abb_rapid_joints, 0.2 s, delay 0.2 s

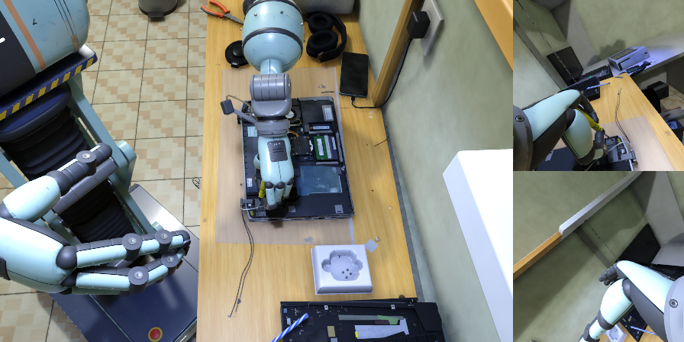R joints 63 36 -30 127 -118 72 -74, 506 -37 492, 7 94 -32, 99 -10 -8, 96, tips 15 -12 123, 21 106 124, 4 106 125, -13 107 122. L joints 35 72 -61 125 53 -35 29, 439 222 77, 1 -21 -98, -85 51 -12, 7, tips 18 -31 107, 18 -62 108, 7 -43 74, -10 -40 66. Torso joints 489. Camera 707 -103 814, -36 41 -84, 74 67 1
T_ROB_R: MoveAbsJ [62.8,36.2,-29.7,126.6,-118.2,71.6,-74.0], vmax, fine, tool0;
T_ROB_R: g_MoveTo 96.0;
T_ROB_R: Set_thumb [14.9,-12.0,123.1];
T_ROB_R: Set_index [21.1,105.6,124.2];
T_ROB_R: Set_middle [3.9,106.3,125.3];
T_ROB_R: Set_ring [-12.5,106.7,121.6];
T_ROB_L: MoveAbsJ [35.0,72.4,-60.8,124.7,53.3,-34.6,28.6], vmax, fine, tool0;
T_ROB_L: g_MoveTo 6.7;
T_ROB_L: Set_thumb [17.7,-31.2,106.8];
T_ROB_L: Set_index [18.3,-62.3,107.9];
T_ROB_L: Set_middle [6.5,-43.5,74.0];
T_ROB_L: Set_ring [-9.9,-40.4,65.9];
Set_torso [488.6];

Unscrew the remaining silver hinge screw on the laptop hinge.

T_ROB_L: MoveAbsJ [43.9,68.9,-65.2,113.6,93.9,-39.3,-22.7], vmax, fine, tool0;
T_ROB_L: g_MoveTo 6.2;
T_ROB_L: Set_thumb [17.7,-31.0,106.8];
T_ROB_L: Set_index [18.5,-62.1,107.8];
T_ROB_L: Set_middle [6.5,-43.5,74.1];
T_ROB_L: Set_ring [-9.9,-40.4,66.0];
